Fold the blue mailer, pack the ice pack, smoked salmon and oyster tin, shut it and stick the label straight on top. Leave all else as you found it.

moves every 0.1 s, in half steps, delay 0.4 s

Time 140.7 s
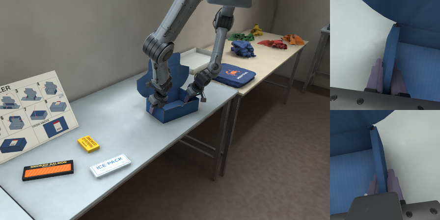C530 R545699618470587539579500561013e589586650 L495699583476592531579500561013e500582505

hold
hold
L500512500508500505505
L496516498509500507500
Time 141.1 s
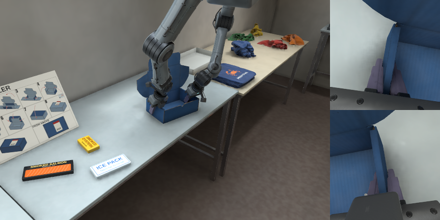C530 R545699618470587539579500561013e589586650 L495699583476592531579500561013e500582505

L494520497513500509500
L492522497515500511500
L492522495
hold
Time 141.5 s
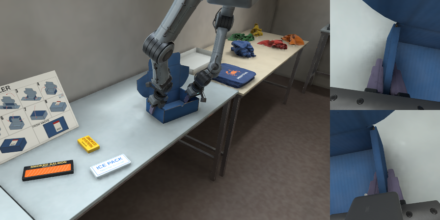C530 R545699618470587539579500561013e589586650 L495699583476592531579500561013e500582505

hold
L492526495513500509500
L492528495515500511500
L493528493515500511500
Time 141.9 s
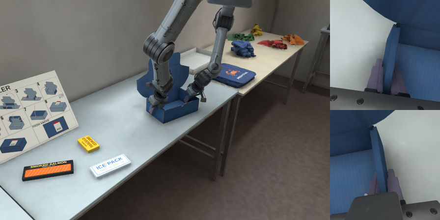C530 R545699618470587539579500561013e589586650 L494699584474591533579500561013e500582505

hold
L493528493
hold
hold
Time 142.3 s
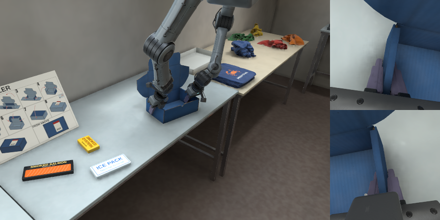C530 R545699618470587539579500561013e589586650 L494699584473590534579500561013e501582505

hold
L493530493515500511500
L493532493517500514500
hold
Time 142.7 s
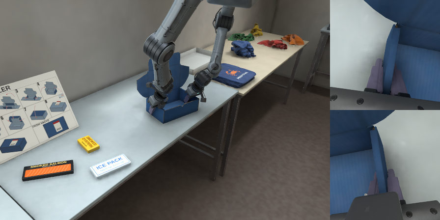C530 R545699618470587539579500561013e589586650 L494699584473590535579500561013e501582505

L493534493515500511505
hold
hold
hold
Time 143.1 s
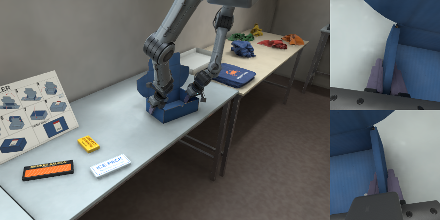C530 R545699618470587539579500561013e589586650 L494699584473589535579500561014e501582505

hold
hold
hold
hold
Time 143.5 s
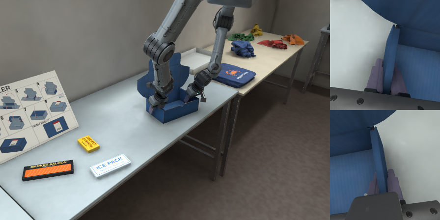C530 R545699618470587539579500561013e589586650 L494699584472589536579500561013e501582505

R500500500502500502510 L496514496507500507510
R500494500500500500530 L498496500502500502531
R498492500 L498492504504500502500
hold
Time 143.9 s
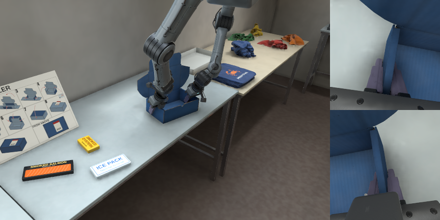C530 R545699618470587539579500561013e589586650 L494699584473589536579500561014e501582505

hold
hold
hold
R500498500 L500496500
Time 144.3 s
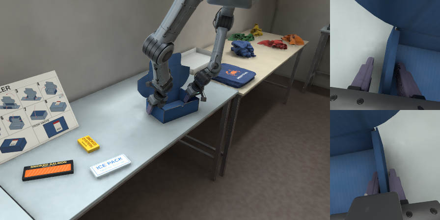C530 R545698618470587539579500561026e589586651 L494698584473590533579501562045e500582504

R502478500 L502466498498500498500
R502456500 L502432496496500496540
R500440500 L499412492496498496540
R504432500e480476542 L496410480495494493540
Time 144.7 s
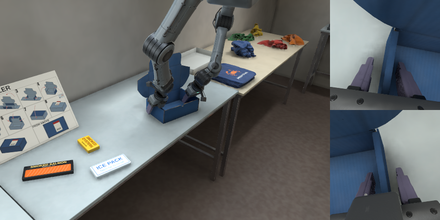C530 R544697618470587539579500561043e589586651 L494698584472589535579500561045e500582504

R511430507498500498500e481470550 L481428442497480488540
R516432520496500496500e497466556 L465452406500464482540
R529442535491502493500e532458565 L457476383500456478537
R541452552487502491500 L455494379500454478500
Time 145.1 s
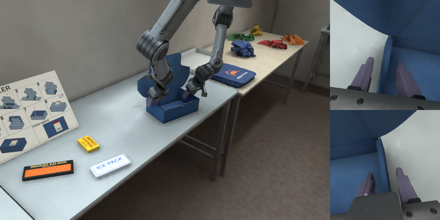C530 R545688618470587539579500561043e588583656 L495684583474591533579500562045e494577496

R546462565487500491500 L455508381498456480500
R550472567487498489500 L455516381498456482500
R550476569487500489500e594424549 L453520381498454484500
R549478571485500491500e572420545 L455524381496456484500
